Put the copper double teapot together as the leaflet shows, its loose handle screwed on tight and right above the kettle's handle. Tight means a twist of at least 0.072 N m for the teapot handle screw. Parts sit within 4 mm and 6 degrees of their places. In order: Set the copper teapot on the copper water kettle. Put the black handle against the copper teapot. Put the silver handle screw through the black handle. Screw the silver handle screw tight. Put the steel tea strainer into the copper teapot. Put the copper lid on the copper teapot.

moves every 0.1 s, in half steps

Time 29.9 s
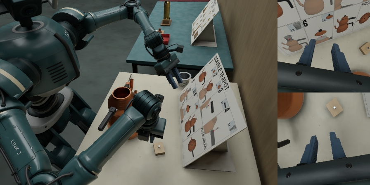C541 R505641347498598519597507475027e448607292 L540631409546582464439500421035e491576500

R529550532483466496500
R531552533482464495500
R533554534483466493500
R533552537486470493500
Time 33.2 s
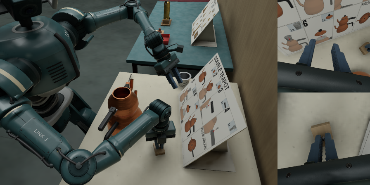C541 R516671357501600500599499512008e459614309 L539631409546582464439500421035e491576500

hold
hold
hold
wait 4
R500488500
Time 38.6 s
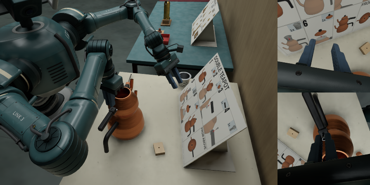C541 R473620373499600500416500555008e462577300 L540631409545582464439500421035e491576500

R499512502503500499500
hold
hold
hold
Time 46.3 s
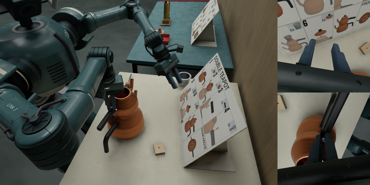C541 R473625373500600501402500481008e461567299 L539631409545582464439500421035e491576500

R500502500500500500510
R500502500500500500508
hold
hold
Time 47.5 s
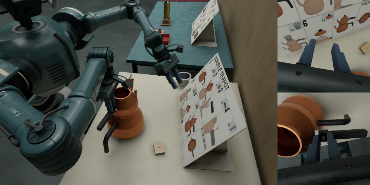C541 R473625373499600501485501401016e461572298 L539631409546582464439500421035e491576500

R502500501500386500500
R500500500500386500500
R500500500502388501500
R500500500502388501500e498502499
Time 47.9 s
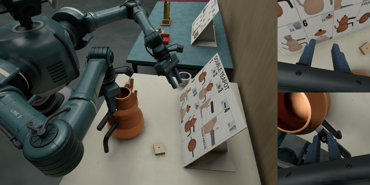C541 R473625373499600502562502422016e461574299 L539631409545582464439500421035e491576500

R500500500500388500500
R500500500500388500500
R500500500500386500500
R500500500500388500500
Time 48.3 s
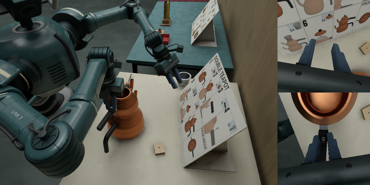C541 R473625373500600501600500492016e461575299 L539631409545582464439500421035e491576500

R500500500499388502500
R500500500499388502500
R500500500502388501500e501504503
R500500500502388501500
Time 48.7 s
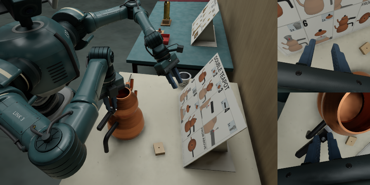C541 R473625373499600501575500567016e462577299 L540631409545582464439500421035e491576500

R500500500500388500500
R500502500499388502500
R500500500499386502500
R500500500500386500500
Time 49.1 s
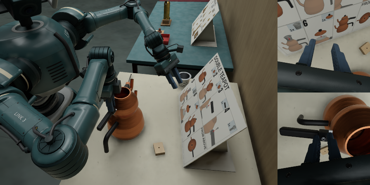C541 R473625373499600500502500600016e462579299 L539631409545582464439500421035e491576500

R500500500500388500500
R500500500500388500500e502502501
R500500500499388502500
R501500498499386502500
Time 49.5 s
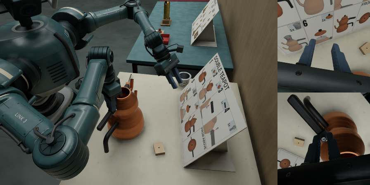C541 R473625373499600500429500570016e462580300 L539631409545582464439500421035e491576500

R500500500502394501500
R500500500502432501500
R500500500500474500500
hold
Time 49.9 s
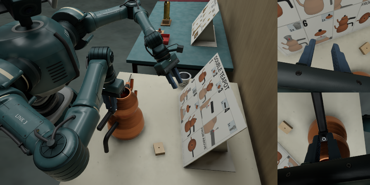C541 R473625373500600501407499536016e462581299 L539631409545582464439500421035e491576500

hold
R498498499
R498498499500500500497
hold
R500500500500500500497
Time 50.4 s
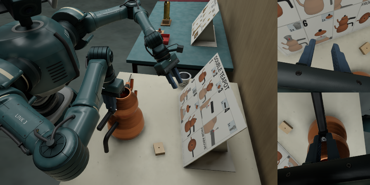C541 R472625373500600501407500536013e462581299 L539631409546582464439500421035e491576500

hold
R500500500500502500497
hold
R500500500500508500500
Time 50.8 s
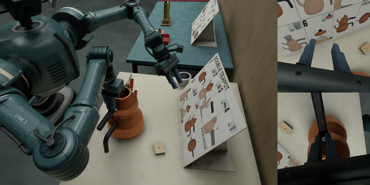C541 R473625373500600501407500537009e462581299 L539631409545582464439500421035e491576500

R500500500500544500500
R500500500500586500500e499490497
R500500500500608500500
R500500500500612500500
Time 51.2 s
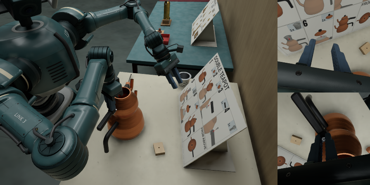C541 R473625373499600501430499571008e462579299 L539631409545582464439500421035e491576500

R500500500500614500500
R500500500498614499500
R500500500498614499500
R500500500500612500500e498488499
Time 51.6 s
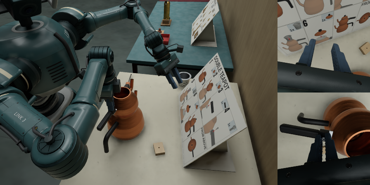C541 R473625373499600500514500599008e462578299 L539631409545582464439500421035e491576500

R500500500501612498500
R500500500499612497500
R498500499500612500500
R500500500500612500500
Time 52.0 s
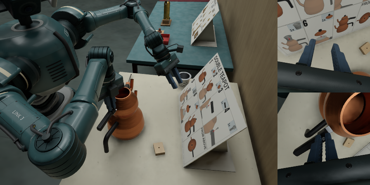C541 R473625373499600501582500558008e462577299 L539631409545582464439500421035e491575500

R500500500500614500500e497486498
R500500500498614499500
R500500500500614500500
R500500500501612498500
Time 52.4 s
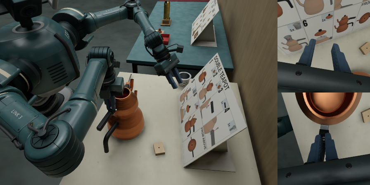C541 R473625373499600501598501480008e461574298 L540631409546582464439500421035e491576500

R500500500499612497500
R500502500498612499500
R500502500500612500500
R500502500500614500500
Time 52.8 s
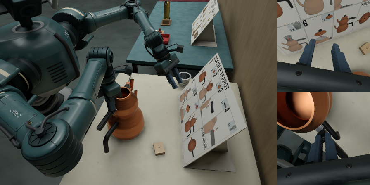C541 R473625373500600502553501415008e461573298 L539631409546582464439500421035e491576500

R500502500500614500500
R500502500498614499500
R500502500498614499500e501484503
R500502500500614500500
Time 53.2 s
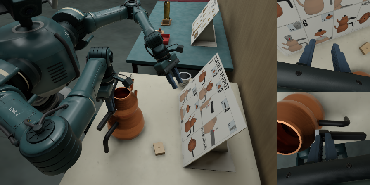C541 R473625373500600501473501404008e461571299 L539631409545582464439500421035e491576500

R500502500500612500500
R500502500498614499500
R500502500498614499500
R500502500501606498500
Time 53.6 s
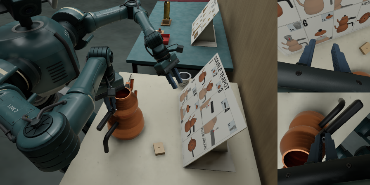C541 R473625373500600500411500454008e461568299 L539631409545582464439500421035e491576500

R500502500500568500500
R500502500500526500500
hold
hold
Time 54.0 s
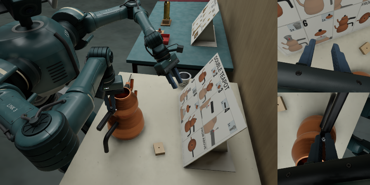C541 R473625373500600501402500482008e460568299 L539631409545582464439500421035e491576500

R500502500500498500508
hold
hold
hold
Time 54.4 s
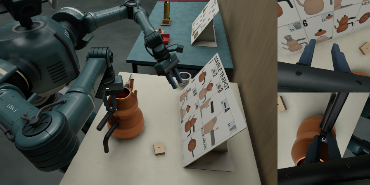C541 R473626373500600501402500482016e460568299 L539631409545582464439500421035e491576500

R500500500500492500500
R500498500500454500500
R500498500500414500500e500502500
R500500500500392500500
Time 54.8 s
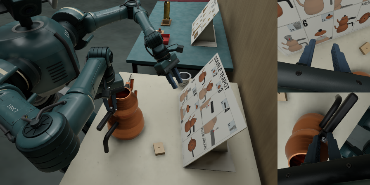C541 R473625373500600501412501452016e460568299 L539631409545582464439500421035e491576500

R500500500500388500500
R500500500501388503500
R500500500499386502500
R500500500500386500500
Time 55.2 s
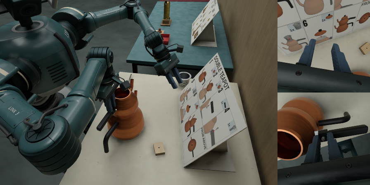C541 R473625373500600501474501403016e461571298 L539631409545582464439500421035e491576500

R500500500502386501500e498504499
R500500500502388501500
R502500501500388500500
R502500501500386500500
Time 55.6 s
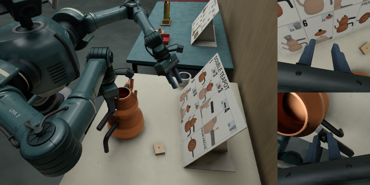C541 R473625373500600502553501415016e461573298 L539631409545582464439500421035e491576500

R500500500500386500500
R500500500502388501500
R500500500500388500500
R500500500499388502500e503506502
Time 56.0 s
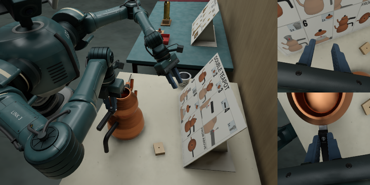C541 R473625373500600502598501481016e461576298 L539631409546582464439500421035e491576500

R500500500499386502500
R500500500502386501500
R500502500502388501500
R500500500500388500500e502502504
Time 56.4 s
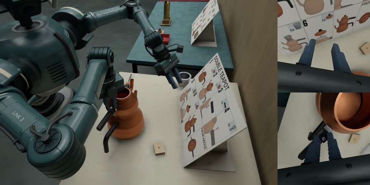C541 R473625373499600502587500550016e461577299 L539631409545582464439500421035e491576500

R500500500500386500500
R500500500500388500500
R500500500500388500500
R500500500499386502500
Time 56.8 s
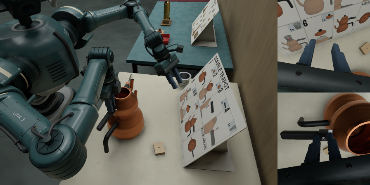C541 R473625373499600501513499599016e462578299 L539631409545582464439500421035e491575500

R500500500499386502500
R500500500500388500500
R500500500500388500500
R500500500500386500500
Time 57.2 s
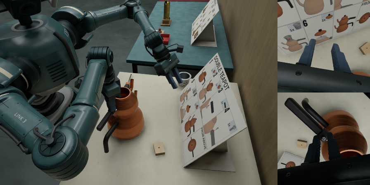C541 R473625373500600500436500577016e462580299 L539631409545582464439500421035e491575500

R500500500499394502500
R500500500499432502500
R500500500500474500500
hold
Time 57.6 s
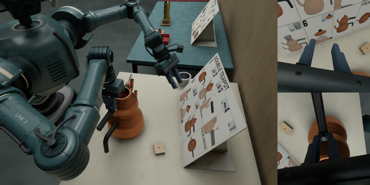C541 R472625373500600500407500536016e462581300 L539631409545582464439500421035e491575500

hold
R501498498
R499498497500502500497
hold
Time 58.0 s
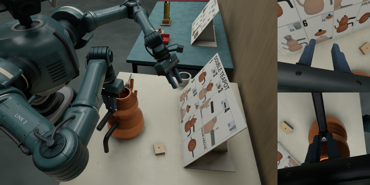C541 R472625373500600500407500537013e462581299 L539631409545582464439500421035e491575500

R498500499500500500497
R500500500500500500497
R500500500500500500497
hold
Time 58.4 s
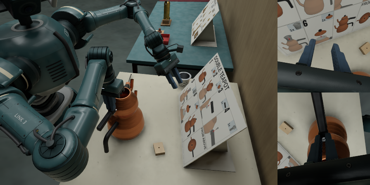C541 R472625372500600500407500537009e462581299 L539631409545582464439500421035e491575500

R500500500500500500497
hold
R500500500500508500500
R500500500500544500500
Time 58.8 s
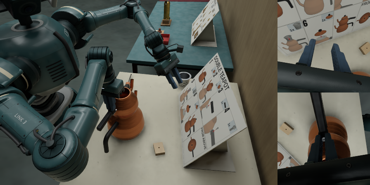C541 R472625372500600500409500542008e462581299 L539631409545582464439500421035e491575500

R500500500500586500500
R500500500500608500500
R500500500500614500500
R500500500500614500500
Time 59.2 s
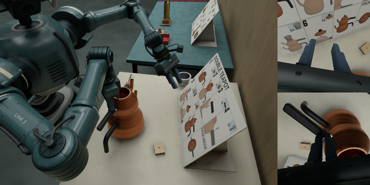C541 R472625373499600501464499593008e462581299 L539631409545582464439500421035e491575500

R501500498500614500500
R501500498498612499500
R502500501498612499500
R501500503501612498500e499488497
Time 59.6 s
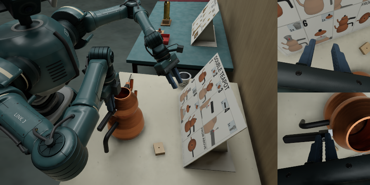C541 R473625373499600501543500590008e462580299 L539631409545582464439500421035e491575500

R499502502501614498500
R500502500500614500500
R500502500500612500500
R500502500500612500500
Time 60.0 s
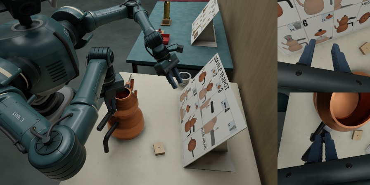C541 R473625373499600502595500531008e461578299 L539631409546582464439500421035e491575500

R500502500498612499500
R500502500498614499500
R500502500500614500500
R500502500500614500500
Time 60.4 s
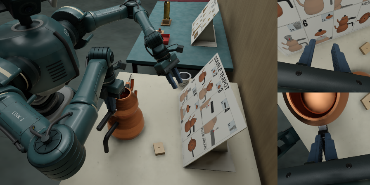C541 R473625373499600502587501451008e461577298 L539631409545582464439500421035e491575500

R500502500500612500500e498486499
R500502500498612499500
R500502500498612499500
R499502502500614500500
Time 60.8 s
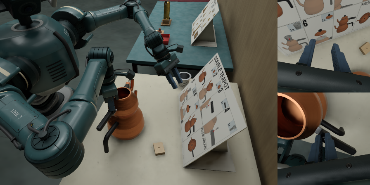C541 R473625373500600501525501403008e461575298 L539631409546582464439500421035e491575500

R499502502501614498500
R499502502501614498500
R500502500500612500500
R500502500500612500500
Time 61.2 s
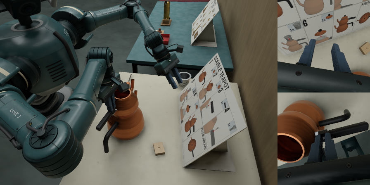C541 R473625373500600501446501416008e461574298 L539631409546582464439500421035e491575500

R500502500498612499500
R502502501498614499500
R502502501500606500500
R502502501500566500500e500492500
